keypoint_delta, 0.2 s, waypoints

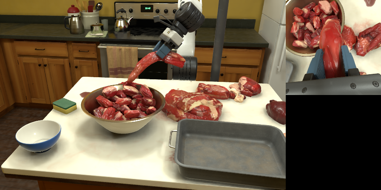R 64 307 1046, -66 73 -19, -28 0 96, 34. Camera 565, 0 43 90, 100 1 0

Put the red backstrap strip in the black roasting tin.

R554499413504501498502501488
